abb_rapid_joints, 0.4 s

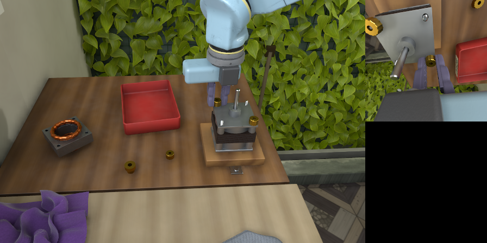R joints 41 30 11 91 -26 70 -142, 506 -292 106, 0 0 -100, 100 8 0, 16. Torso joints 365. Camera 618 214 463, -5 -77 -63, -100 6 1
MoveAbsJ [40.7,30.1,11.1,90.9,-26.0,70.4,-141.7], vmax, fine, tool0;
g_MoveTo 15.5;
Set_torso [365.3];

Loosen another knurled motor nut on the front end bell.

MoveAbsJ [43.1,30.5,14.5,90.7,-28.0,70.5,-155.0], vmax, fine, tool0;
g_MoveTo 0.0;
